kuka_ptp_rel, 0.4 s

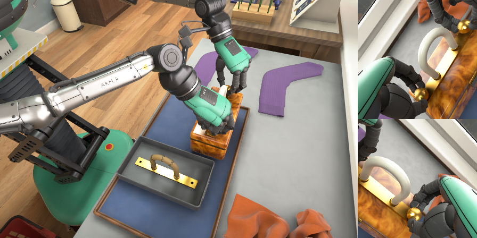R joints 75 17 -78 73 38 -66 59, 636 -15 846, 0 1 -100, 100 3 0, 17, tips 14 31 124, 23 62 125, 7 64 124, -10 40 60, -21 40 54. L joints 60 28 -48 71 55 -61 -6, 652 140 845, 0 1 -100, -84 55 1, 17, tips 15 -31 124, 24 -63 125, 7 -63 125, -10 -40 60, -21 -40 54. Torso joints 245. Camera 662 -340 1270, -20 60 -78, 96 29 -3

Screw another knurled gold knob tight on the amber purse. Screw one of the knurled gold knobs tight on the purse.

R: PTP_REL {A1 0.43, A2 -10.73, A3 0.99, A4 -11.42, A5 -6.36, A6 -16.13, A7 23.50}
R: GRIP(3.0)
R: SET_thumb({thumb_x -3.4, thumb_y -15.8, thumb_z 5.4})
R: SET_index({index_x 0.9, index_y 6.7, index_z 2.1})
R: SET_middle({middle_x 0.4, middle_y 6.6, middle_z 2.5})
R: SET_ring({ring_x 0.0, ring_y 0.1, ring_z 0.0})
R: SET_little({little_x -0.5, little_y -0.6, little_z -0.1})
L: PTP_REL {A1 3.95, A2 -3.89, A3 1.49, A4 -12.07, A5 13.72, A6 -5.45, A7 -29.02}
L: GRIP(3.1)
L: SET_thumb({thumb_x -1.6, thumb_y 16.6, thumb_z 5.8})
L: SET_index({index_x 1.8, index_y -10.2, index_z 2.8})
L: SET_middle({middle_x 0.3, middle_y -8.2, middle_z 2.9})
L: SET_ring({ring_x 0.1, ring_y 0.0, ring_z 1.0})
L: SET_little({little_x -0.6, little_y -0.4, little_z 0.8})
